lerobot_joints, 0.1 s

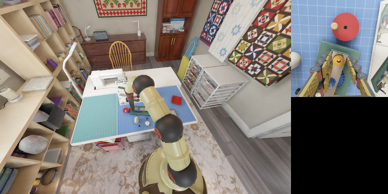R joints -13 41 25 75 0 39 -77, 680 146 74, 0 0 -100, 100 0 0, 35. Torso joints 255. Camera 54 173 988, 61 -18 -77, -28 -96 0
{"j1.pos": -12.6, "j2.pos": 41.1, "j3.pos": 25.4, "j4.pos": 74.6, "j5.pos": 0.0, "j6.pos": 38.6, "j7.pos": -77.5, "grip.pos": 27, "t1.pos": 255.0}

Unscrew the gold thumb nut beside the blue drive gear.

{"j1.pos": -12.6, "j2.pos": 41.1, "j3.pos": 25.5, "j4.pos": 74.6, "j5.pos": 0.0, "j6.pos": 38.7, "j7.pos": -46.0, "grip.pos": 27, "t1.pos": 255.0}
